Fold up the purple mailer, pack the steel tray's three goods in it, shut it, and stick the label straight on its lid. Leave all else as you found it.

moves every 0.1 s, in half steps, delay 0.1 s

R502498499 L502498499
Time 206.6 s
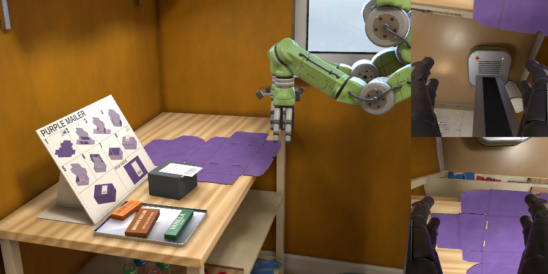C517 R564633721500600500476500403126t518426647i518574647m482574647r482426647e638587704 L557619645500600500524500597126t518574647i518426647m482426647r482574647e619583608

B504498498
B515493493
B528487487
B539482483
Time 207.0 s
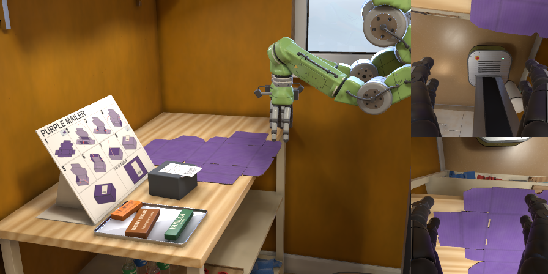C517 R562631726499600501474500403126t518426647i518574647m482574647r482426647e633587709 L553618649499600501526500597126t518574647i518426647m482426647r482574647e613583613

B545479480
B546479479
B540481482
B529486487
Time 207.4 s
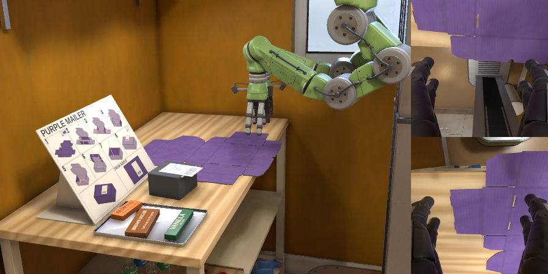C517 R550633745501600500469500405126t518426647i518574647m482574647r482426647e623587720 L536619669500600500531500595126t518574647i518426647m482426647r482574647e599583625

B515493493
hold
hold
L502500493
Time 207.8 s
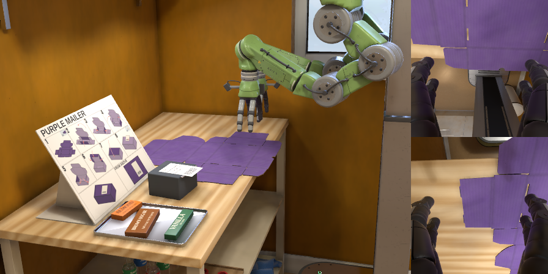C517 R548632750500600500467500406126t518426647i518574647m482574647r482426647e619587726 L533618674500600500533500594126t518574647i518426647m482426647r482574647e592583632

hold
hold
hold
hold
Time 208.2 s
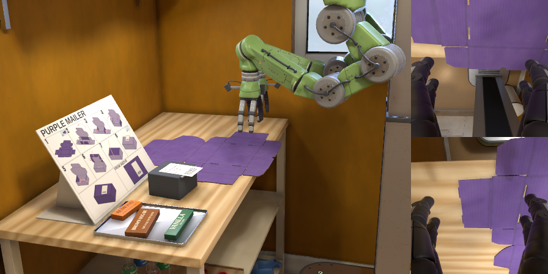C517 R547633750500600500467500406126t518426647i518574647m482574647r482426647e618587726 L532619674500600500533500594126t518574647i518426647m482426647r482574647e591583632

hold
hold
R499498498 L499500498500494500500t500499500i500501500m500501500r500499500
R490502501498500501500t500506500i500494500m500494500r500506500 L484506496502460499500t500494500i500506500m500506500r500494500
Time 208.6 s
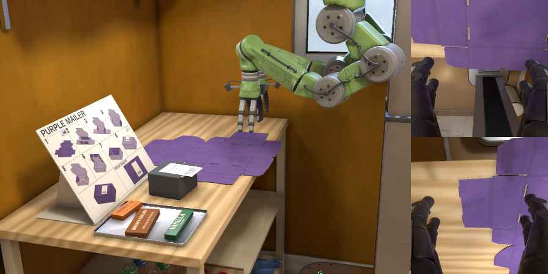C517 R547632750500600500467500406126t518426647i518574647m482574647r482426647e618587726 L533619674500600500531500595126t518574647i518426647m482426647r482574647e591583632

R480504503494500502500t500512500i500489500m500489500r500511500 L469512494505422496500t500488500i500512500m500512500r500488500
R470504504492500502500t500511500i500489500m500489500r500511500 L456516491507406494500t500489500i500511500m500511500r500489500
R464504504493500504500t500509499i500489499m500489499r500510499 L445518488505402495500t500491500i500511500m500511500r500489500
R461504502495500504500t500506500i500489500m500489500r500511500 L442520485503402495500t500494500i500511500m500511500r500489500e464512512
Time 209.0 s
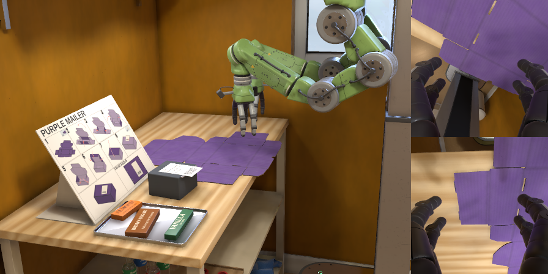C517 R542633750499600496467496406108t518438647i518562647m482562647r482438647e615587727 L525622672502600504476497597107t518562647i518438647m482438647r482562647e587587634

R461504502495500504500t500505500i500489500m500489500r500511500 L442520485502404493500t500495500i500511500m500511500r500489500e465502510
R461504502495500504500t500505500i500488500m500488500r500512500e481502507 L444520486504404493500t500495500i500511500m500511500r500489500e463500508
R462506504493500504500t500507500i500489500m500489500r500511500e466498513 L442520487504402493500t500493500i500511500m500511500r500489500e462496506
R462504504493500504500t500508500i500489500m500489500r500511500e480498510 L442520487502402491500t500492500i500511500m500511500r500489500e458498505
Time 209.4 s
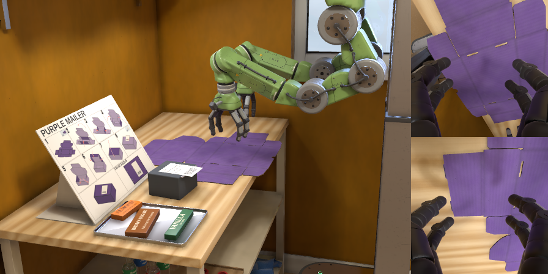C517 R532635751497600491467490406084t518447647i518546647m482546647r482453647e605587731 L510627669504599509412499548084t518553647i518453647m482453647r482547647e577588637

R462504504493500504500t500509500i500488500m500488500r500512500 L442520487501404489500t500492500i500512500m500512500r500488500
R462504504495500504500t500509500i500488500m500488500r500512500 L442520487501404489500t500491500i500512500m500512500r500488500
R462504504495500504500t500509500i500488500m500488500r500512500 L442520487503404487500t500491500i500512500m500512500r500488500
R461506502493500504500t500508500i500488500m500488500r500512500 L442520487502404485500t500492500i500512500m500512500r500488500
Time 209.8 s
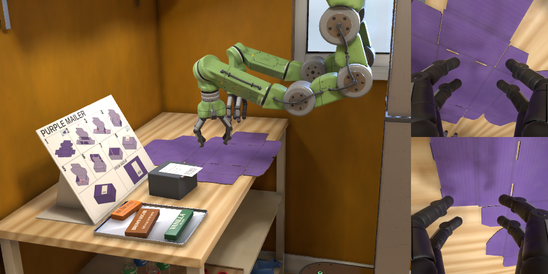C517 R523636752495599486468485407059t518458647i518533647m482533647r482467647e598587734 L497632667506599514403509478059t518542647i518467647m482467647r482533647e565591638

R461506502493500504500t500511500i500488500m500488500r500512500 L442520485500404484500t500489500i500513500m500513500r500487500
R464504504495500504500t500512500i500487500m500487500r500513500 L442520487500404484500t500488500i500513500m500513500r500487500
R464504504495500504500t500512500i500489500m500489500r500512500 L445518488500408484500t500488500i500511500m500511500r500489500
R471502502495502504500t500512500i500494500m500494500r500506500 L458514489500424485500t500487500i500506500m500506500r500494500
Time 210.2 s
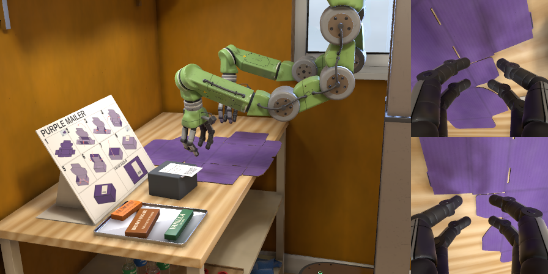C517 R516638752494598481468480407034t518470647i518520647m482520647r482480647e592586736 L486636664508598518436519425033t518530647i518480647m482480647r482520647e556594638

R480500503497502503500t500513500i500496500m500496500r500504500 L471510491499442490500t500487500i500504500m500504500r500496500
R492500502t500504499i500493498m500493498r500507498 L486504495499468496500t500496499i500508498m500508498r500492498
Rt500513494i500478490m500478490r500523490 L498500499500490500500t500486494i500522490m500522490r500478490
Rt500504500i500501500m500501500r500499500 Lt500498499i500501499m500501499r500499499
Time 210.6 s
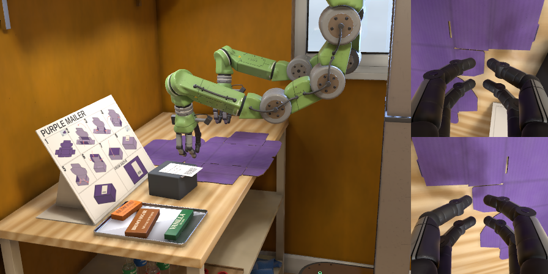C517 R511638753493598479467478408014t518482646i518512646m482512646r482488646e588586738 L480638663508597521468522408013t518518646i518489646m482489646r482511646e550595637

Rt500510498i500491496m500491496r500509496 Lt500490497i500508496m500508496r500492496
Rt500495503i500511505m500507503r500492503 Lt500502503i500489505m500492503r500508503
Rt500497502i500508503 L502498499i500491503
R500508500498500501500t500495502i500510503m500509502r500491502 L501508502502500499500t500506502i500489503m500491502r500509502
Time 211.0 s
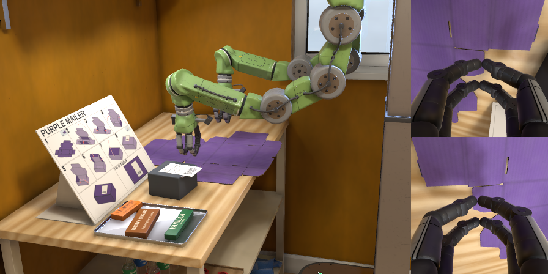C517 R511638753493598479467478408008t518486646i518510646m482511646r482489646e588586738 L480638663508597521468522408006t518512646i518490646m482489646r482511646e550595637

R498524501496500501500m500505501r500495501 L499524502504500499500m500495501r500505501
R497540503494500502500i500503500 L497540503504500499500t500502500
R496550501 L497550503504500499500
R500548500499500502500 L499546502
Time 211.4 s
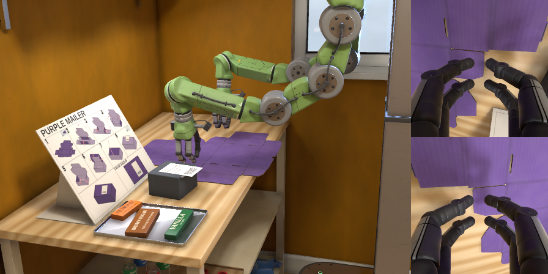C517 R510646753492597476468475409015t518485647i518515646m482515647r482485647e587589739 L479646664509597524468525409016t518516647i518484646m482484647r482516647e549597637

R502536499 L502536501
R502524499 L504522501
R502516499 L504516499
R504510499 L502510499
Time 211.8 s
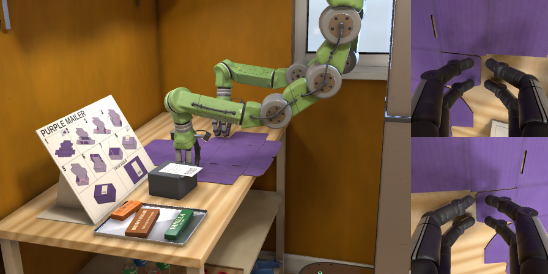C517 R510652753492597476468474409015t518485647i518516646m482515647r482485647e588591739 L479652664509597524468526409016t518516647i518484646m482484647r482516647e550599637

Rt500499500 L502506499
hold
hold
R497502490t500498501 L507502511t500502501
R495498481 L512500522
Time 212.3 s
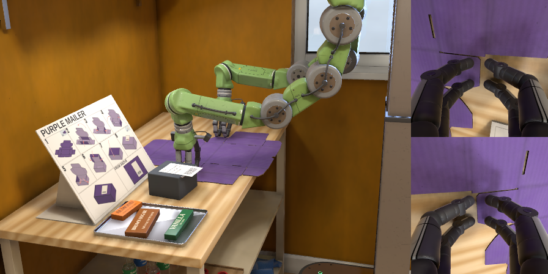C517 R510653753491597476468475409015t518485646i518516646m482515647r482485647e587591739 L479653664508597524468525409014t519514646i518484646m482484647r482515646e550599637

R496498478t500498501 L510500522t500502501
R498500484 L509500518t500502501
R496502501t500499500 L504502522t500502501
R493502519r500503499 L498504530
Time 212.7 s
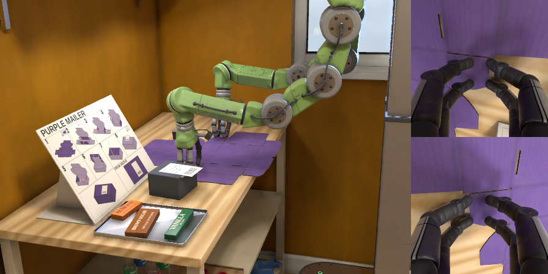C517 R509652750491597477468475409017t518483647i518516646m482515647r482481647e587591738 L480652668508597523468525409017t519518647i518484646m482484647r482520647e550599639

R489504536r500504499 L493506543t500499500r500495499
R486504547t500501500r500505499 L490506553r500494499
R485502552 L491506558r500494499
R487502549r500505499 L493506556r500493499
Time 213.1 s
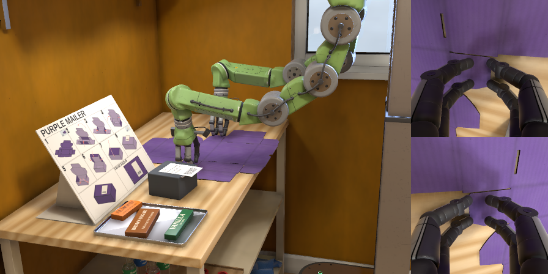C517 R506652758491597476468475409017t518483647i518516646m482515647r482482647e582588743 L477652676508597523468525409017t519517647i518484646m482484647r482519647e546597643

R488502541r500506499 L494504547t499499500r500493499
R492502531 L496506536r500492499
R497502519r500507498
R501502510 L501506504t500499500r500491498
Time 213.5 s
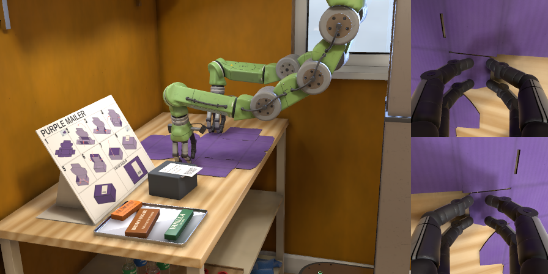C517 R504652767491597476468475409015t518485647i518516646m482515647r482482647e578586748 L475652685508597523468524408016t518516647i518484646m482484647r482518647e543595646

R505502511 L500504492
R508500514r500505499 L498502484
R508498512r500502500 L499500488
Rr500498501 Lt501502500r500502500
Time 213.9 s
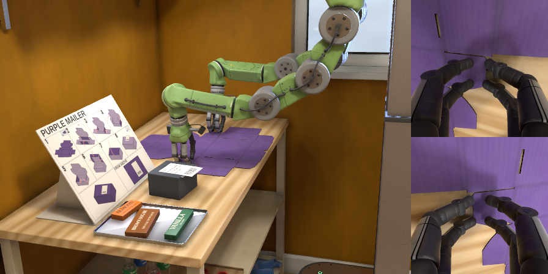C517 R504653769491597476468475409015t518485646i518516646m482515647r482488645e578585749 L474653683508597524468525409014t518514646i518484646m482484647r482511646e543595646

Rr500496501 Lr500504501
Lt500502500r500505501
Rt500498500 Lt500502501
hold
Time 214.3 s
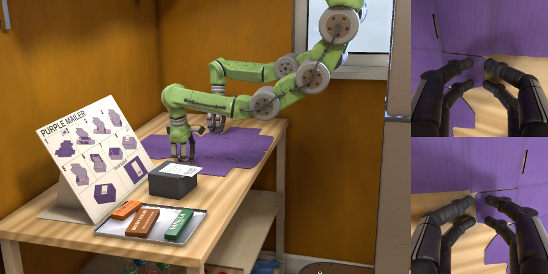C517 R505653770491597476468474409015t518485647i518516646m482515647r482485646e578585749 L474653683509597524468525409015t519515646i518484646m482484647r482514646e543595645

R501498498 Lt500502501
R501496498t500499501 L503498497
hold
Rt500501500
hold
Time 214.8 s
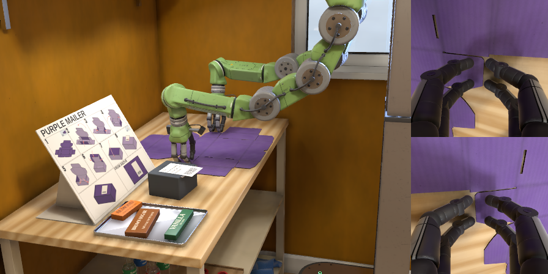C517 R505652770491597476468474409016t518484647i518516646m482515647r482485646e578585749 L474652682509597524468525409016t519516647i518484646m482484647r482515646e543595645

L502500499
R501500498 L502500501
R502502491 L503502503
R500502485 L507504509
R497502482 L508504514
R496502485 L508504514
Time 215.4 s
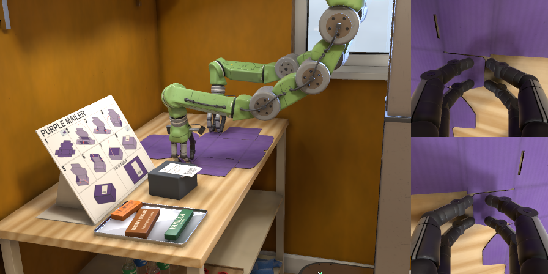C517 R504653768491597476468475409016t518484647i518516646m482515647r482485646e579586748 L475652684508597524468525409016t519516647i518484646m482484647r482515646e543595646

R498502486 L508504512
R499498488 L507500511
R499494490r500504499 L507494509t500499500r500495500
R500486492499500498500r500506499 L506488507500500500500t500498499
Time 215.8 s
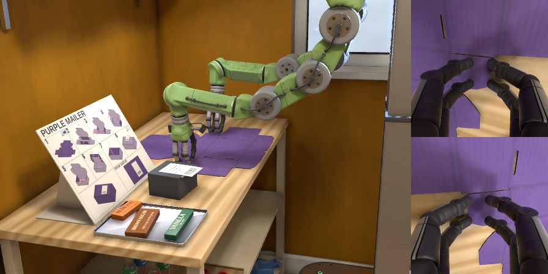C517 R504652766491597477468475409018t518482647i518516646m482515647r482479648e579586747 L475652685508597523468525408018t519518647i518484646m482484647r482521647e544595647

R499478490506500498500t500504499r500508498 L507480509494500502500r500492498
R498472484513498496500r500509498 L508474512487500504500t500496498r500490497
R499470480521498492500t500505498r500511497 L511470516481502507500t500495499r500489497
R495472474524500489500t500506498r500511497 L512470522475502509500r500486496
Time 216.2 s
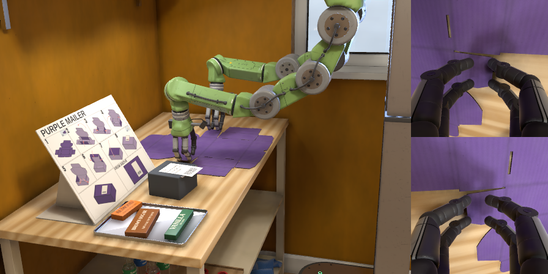C517 R503647765494599484468483407018t518482648i518516646m482515647r482479648e578585743 L476648687505599516468517407016t519516646i518484646m482484647r482523649e545594650

R492472469528500488500r500512496 L514472527470500510500t500500501r500484495e502474543
R489472466532500487500t500501500r500510497e486484479 L513472532468500511500t500501500r500487496e503468549
R489474468534500489500t500498500r500499500e475482461 L513472532468500511500r500501500e499482527
R494482472526500491500t500498501r500495502e479486468 L511480526474500509500r500506502
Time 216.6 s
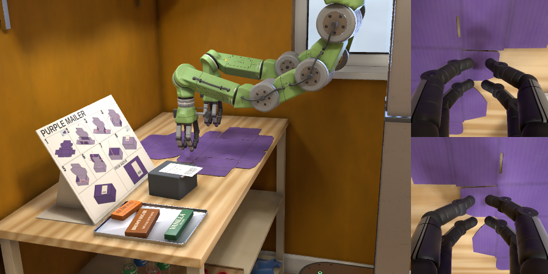C517 R502642761501600503467503406013t518487646i518516646m482515647r482489645e576582738 L477642691499600497467497406015t519515647i518484646m482484647r482510645e546589656

R498488486 L506488513
R501496496
hold
hold
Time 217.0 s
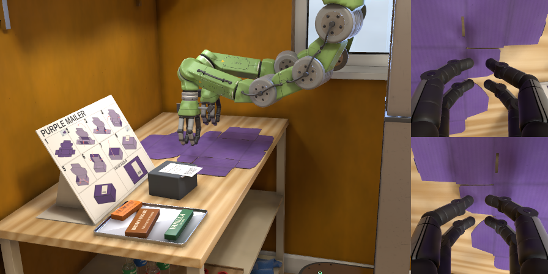C517 R501640758505599515467516407015t518485647i518516646m482515647r482485647e574580733 L479640694495599485468484407016t519516646i518484646m482484647r482515646e546588662

R509492516481500505500t500495500i500505500m500506500r500494500 L497492480521500492500t500506500i500494500m500494500r500506500
R516488535460500513500t500493500i500506500m500507500r500493500 L490490463539500485500r500507500
R519500547457500516500 L485502452543500484500
R519518545462500514500 L485516454538500487500
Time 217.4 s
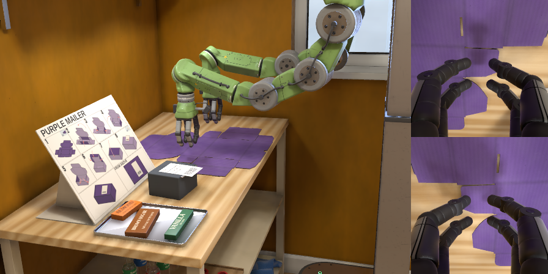C517 R503639763498600493467493406027t518479647i518521646m482521647r482479647e577581741 L477640689503600507467508406026t519521647i518479646m482479647r482521646e544591653

R512516528478500510500 L492514469523500494500
L499506488
hold
R504498499 L502498499500500500500
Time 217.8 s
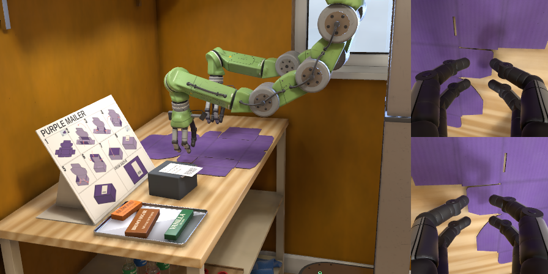C517 R504642767494598483467482407028t518478647i518522646m482522647r482478647e578582745 L475642685506598517468518407027t519522647i518478646m482478647r482522646e544592648

L502498499
hold
hold
R503504512492500502500t500505500i500495500m500495500r500505500 L498502484508500498500t500495500i500505500m500505500r500495500
R506512521485500504500 L494508472515500494500
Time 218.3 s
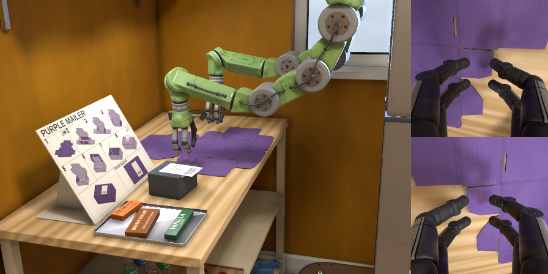C517 R504642767493598483468481407028t518478647i518522646m482522647r482478647e578582746 L475642685506598518467519407027t519522647i518478646m482479647r482522646e543592647

R508530521t500505500i500495500m500495500r500505500 L495528474t500495500m500505500r500495500
R508544512t500504498i500494498m500494498r500506498 L498546484t500496499i500505498m500506498r500495498
R505540503498500501500t500512495i500483493m500483493r500518493 L501546496t500488495i500517493m500518493r500483493
R501528496t500503499i500496499m500495499r500505499 L503534503t500498499i500503499m500504499r500497499
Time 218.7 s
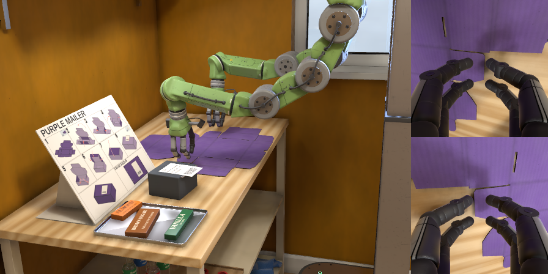C517 R505649770492597476468475409014t518485646i518514645m482515646r482485646e578584749 L474649681509597523468525409014t519515646i518485645m482486646r482515645e543594645

R499514490t500506498i500491497m500491497r500509497 L506518507502500501500t500494498i500509497m500509497r500491497
R498502486t500494503i500509504m500508504r500491504 L507506509t500507503i500492504m500491504r500508504
R498498484r500492503 L507500511
R498498486 L508500514t500506502
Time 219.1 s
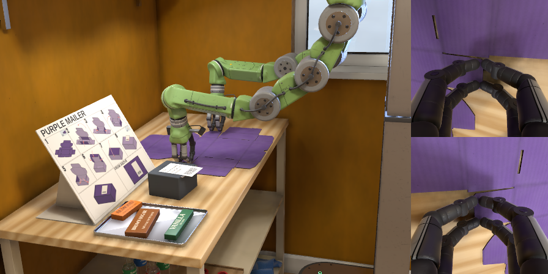C517 R504652769492597475468474409002t518490644i518507643m482508644r482492644e578585749 L475653683509597524468526409002t519510644i518492643m482493644r482509644e544595645

R497500488r500496501 L508500514
R497500488 L507500511t500501501
R497496490m500501500 L506494507m500499500
R500490492t500505499 L505488505499500498500
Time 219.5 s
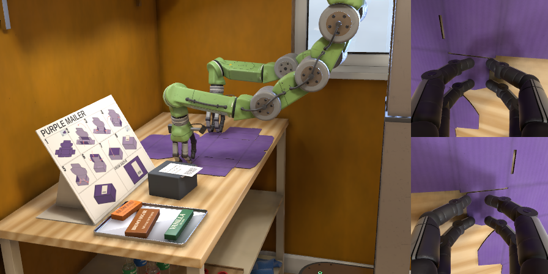C517 R503652766492597476468475409020t519480648i518516646m482515647r482484647e578585747 L476652685508597524468526409016t519516647i518485646m482485647r482519647e544595646

R500484492506500498500 L506482507494500502500r500495499
R499478488512500497500t500508498 L507476509488500503500
R498476484517500495500t500509497 L510474512483500505500t500497499r500492498
R497476482519500493500t500510497 L508474514481500507500
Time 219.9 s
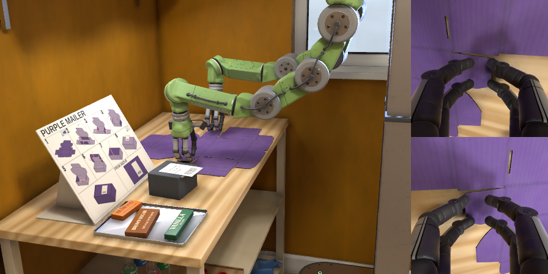C517 R503648765494598482468481407021t519479648i518516647m482516647r482484647e578585744 L476648686506598518468519407017t519518648i518485646m482484647r482521648e545594649

R497478480519500493500t500511496 L509478518481502507500t500496499r500490497
R494478479521500492500 L510480520479502506500t500496498r500489497
R493480475521500492500t500511496 L511480524477500506500
R492482471521500492500t499512496 L511480526477500508500r500487496
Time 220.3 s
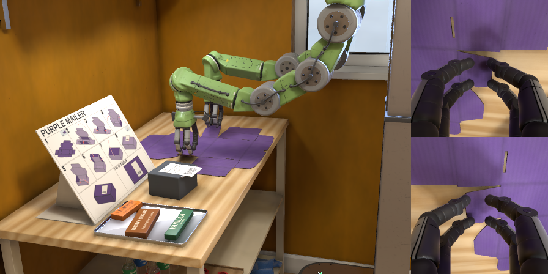C517 R502643763499600498467498405019t519481647i518516647m482516647r482484647e576583739 L477643689501600502467502406014t519515646i518485646m482484647r482521648e545591655

R492484469523500492500 L514482527477500508500t500501501r500486495
R492488469521500492500t499512496 L514486527479502506500r500485495
R494494479511502495500t500512496 L509494518488502501500r500484495
Rt500512496 L507502509496500499500r500484495
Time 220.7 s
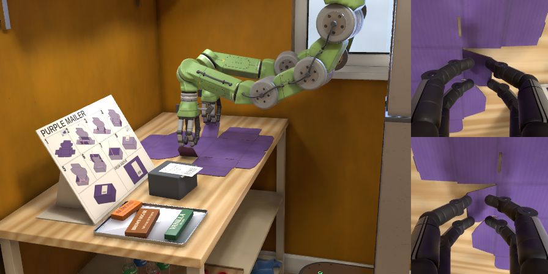C517 R501639758505599514468515407017t518483647i518516647m482516647r482484647e573580734 L478639693494599486468485407015t519515647i518485646m482484647r482520648e546588661

R500506494500500500500 Lr500484495
Lr500484494
L505506503501502498500r500483494
R501508496
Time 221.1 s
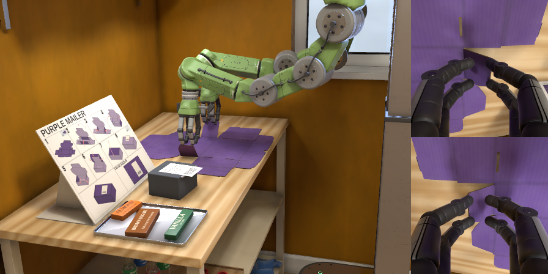C517 R500639758505599516468517407015t518484646i518516647m482516647r482484647e573580733 L478639693494599484468483407014t519515647i518485646m482484647r482518647e546588662

Lt500501500r500483494
hold
Lt500502500r500483494
Re498512501 Lr500483494
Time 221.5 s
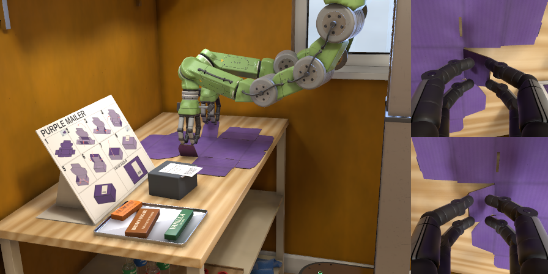C517 R500639758505599516468517407015t518485646i518516647m482516647r482484647e573580733 L478639693494599484468483407014t519514646i518485646m482484647r482517647e546588662

R501508498494500502500t500508497i500503500m500502500r500497500e499522504 L504506501503502497500t500505501i500497500m500498500r500485495e497496497
R508502512479500506500t500503498i500506500m500506500r500493500 L498502486520502490500t500510501i500493500m500494500r500489495e493498475
R512498530462500513500t500502498 L492498469537502484500i500494500r500491496e486508450
R518506543457502516500t500497499i500504500r500494500 L488508456543500484500t500503500r500497498e485518440
